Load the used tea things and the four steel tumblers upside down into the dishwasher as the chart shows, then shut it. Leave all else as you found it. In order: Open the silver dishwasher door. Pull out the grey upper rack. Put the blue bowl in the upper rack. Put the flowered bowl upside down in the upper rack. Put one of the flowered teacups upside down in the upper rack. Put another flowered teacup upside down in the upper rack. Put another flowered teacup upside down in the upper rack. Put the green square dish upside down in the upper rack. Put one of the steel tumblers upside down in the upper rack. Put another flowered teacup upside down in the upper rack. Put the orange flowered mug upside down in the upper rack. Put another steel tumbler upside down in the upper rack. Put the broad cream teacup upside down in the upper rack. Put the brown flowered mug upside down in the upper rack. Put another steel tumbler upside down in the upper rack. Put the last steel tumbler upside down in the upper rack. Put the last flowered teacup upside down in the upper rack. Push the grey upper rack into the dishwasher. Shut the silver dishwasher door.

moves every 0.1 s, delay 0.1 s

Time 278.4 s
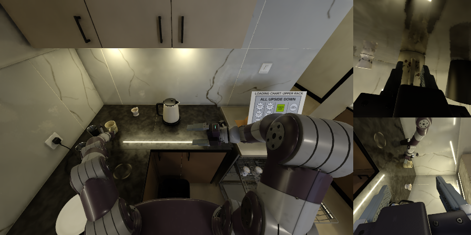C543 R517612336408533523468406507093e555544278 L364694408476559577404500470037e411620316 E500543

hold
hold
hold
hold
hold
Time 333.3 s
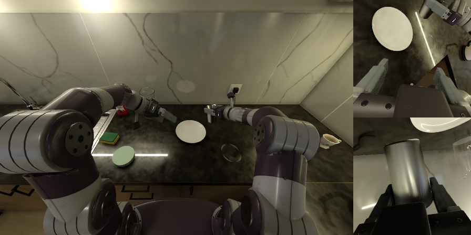C543 R549614389455545577413496451070e558554288 L492600349569571514565447446094e453539275 E500543

R441492462493477502500 L508496499495499505500
R444491458493477502500 L508496497495499505500
R446491454492476502500 L508496497496499505500
R448491450492476502500e491489491 L508496497496499505500e502500500
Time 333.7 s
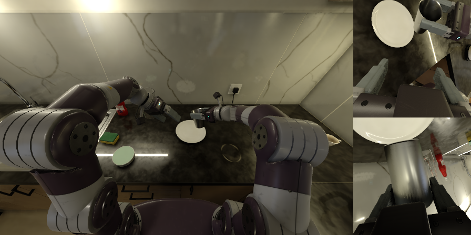C543 R524611373433550554433488427070e553550283 L495598349563577509570449451094e454539277 E500543

R453491449492477503500e492488493 L508497497496499504500e502501501
R459491449492478504500 L507497497496499504500e504501504
R466492454493481503500 L506497497496499504500
R480494471496488502500 L504497498
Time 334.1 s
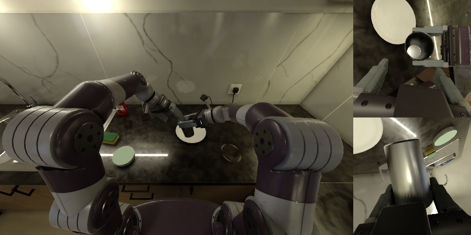C543 R506608353418552526458478412070e550546279 L499597348558582505574451455094e456539278 E500543

R493497488498495501500
hold
hold
hold
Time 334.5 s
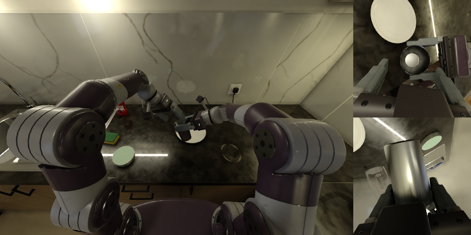C543 R503607348416551518465475410070e549545277 L499597348557582505575451456094e457539278 E500543

hold
L500499498
R500500499 L501499498
L501499498
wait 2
L511507502
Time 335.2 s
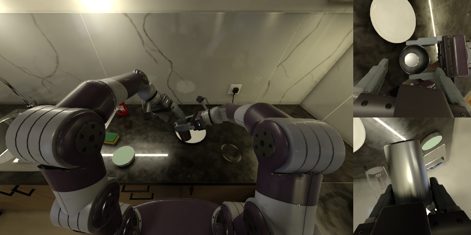C543 R503607349416551518465475410070e549545278 L500597348557582505575451456094e457539278 E500543

L521516504
L523521504501500500500
L518521502
L514519500
